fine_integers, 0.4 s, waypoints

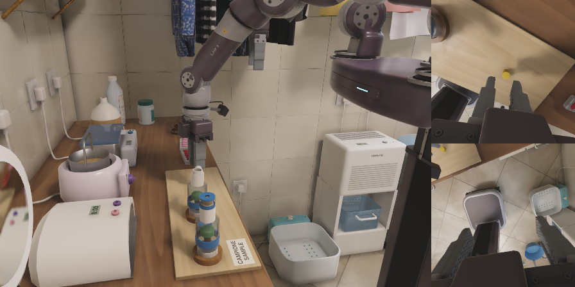R 329 -243 1120, 0 0 -100, 0 -100 0, 94. L 502 -64 882, 1 3 -100, 44 -90 -2, 25. Camera 475 720 1236, -3 -93 -36, -100 3 1
32940,-24266,111990,31400,2,17,9400,50192,-6372,88177,-30338,-7010,-205,2483

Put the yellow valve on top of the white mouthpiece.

32862,-24224,112008,31416,9,-13,9400,50161,-6983,84948,-31108,-4093,-76,2483
